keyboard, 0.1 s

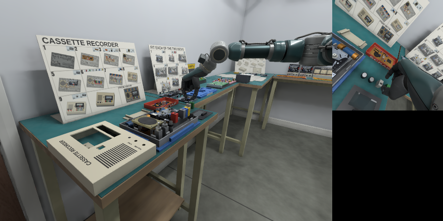R 111 186 716, -1 100 -1, -79 0 62, 12, tips 15 26 124, 16 62 124, 6 44 73, -10 40 65, -21 39 59. Base. Camera 253, 1 34 94, 100 -3 0

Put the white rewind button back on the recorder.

> thumb -1 -6 1 index -1 9 2 middle 0 0 2 ring 0 0 1 little 0 0 2
